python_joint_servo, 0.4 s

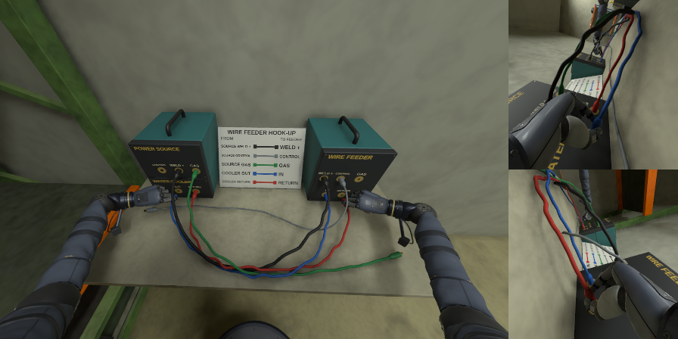R joints 16 38 7 65 106 -77 -124, 566 -386 56, 65 31 -69, 2 90 43, 4, tips 15 34 124, 16 60 125, 7 45 63, -10 42 56, -22 42 51. L joints 25 37 -3 58 107 -79 -126, 589 352 54, 60 -38 -71, 7 90 -42, 3, tips 16 -36 124, 15 -62 125, 7 -45 62, -10 -43 56, -22 -42 51. Torso joints 717. Base. Head 0 42. Camera 134 0 636, 74 0 -67, 0 -100 0
right.servo_j([0.284, 0.662, 0.114, 1.133, 1.850, -1.341, -2.156])
right.gripper.move(0.004)
right.move_thumb(0.015, 0.034, 0.124)
right.move_index(0.016, 0.060, 0.125)
right.move_middle(0.007, 0.045, 0.063)
right.move_ring(-0.010, 0.042, 0.056)
right.move_little(-0.022, 0.042, 0.051)
left.servo_j([0.438, 0.652, -0.055, 1.011, 1.871, -1.380, -2.201])
left.gripper.move(0.003)
left.move_thumb(0.016, -0.036, 0.124)
left.move_index(0.015, -0.062, 0.125)
left.move_middle(0.007, -0.045, 0.062)
left.move_ring(-0.010, -0.043, 0.056)
left.move_little(-0.022, -0.042, 0.051)
torso.move(0.717)
base.move(0.000, 0.000, 0.000)
head.move(0.001, 0.733)

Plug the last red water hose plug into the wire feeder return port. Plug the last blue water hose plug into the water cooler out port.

right.servo_j([0.338, 0.659, 0.092, 1.069, 1.841, -1.361, -2.172])
right.gripper.move(0.000)
right.move_thumb(0.019, 0.063, 0.111)
right.move_index(0.022, 0.031, 0.111)
right.move_ring(-0.010, 0.041, 0.057)
left.servo_j([0.511, 0.640, -0.090, 0.929, 1.852, -1.421, -2.209])
left.gripper.move(0.000)
left.move_thumb(0.018, -0.063, 0.112)
left.move_index(0.021, -0.033, 0.111)
left.move_middle(0.007, -0.045, 0.063)
left.move_ring(-0.010, -0.044, 0.056)
